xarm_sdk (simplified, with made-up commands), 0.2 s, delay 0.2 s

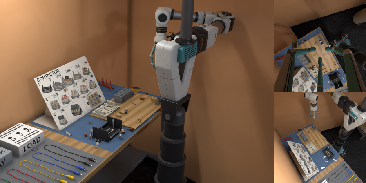R 312 -355 1062, 0 0 -100, -59 81 0, 39, tips 0 -26 200, 23 13 200, -23 13 200. Base. Camera -804 1457 1886, 52 -74 -42, -81 -58 2
arm.set_servo_cartesian([312.4, -355.5, 1062.0, 179.7, 0.1, -143.9])
arm.set_gripper_position(192)
arm.move_thumb(0.0, -26.0, 199.7)
arm.move_index(22.7, 13.0, 199.5)
arm.move_middle(-22.8, 13.0, 199.6)
base.move(0.0, 0.0, 0.0)

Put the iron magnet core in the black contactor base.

arm.set_servo_cartesian([312.6, -355.1, 1030.3, 179.7, 0.1, -143.9])
arm.set_gripper_position(194)
arm.move_thumb(0.0, -25.9, 199.7)
arm.move_index(23.3, 12.9, 199.6)
arm.move_middle(-23.3, 12.9, 199.6)
base.move(0.0, -0.1, 0.0)
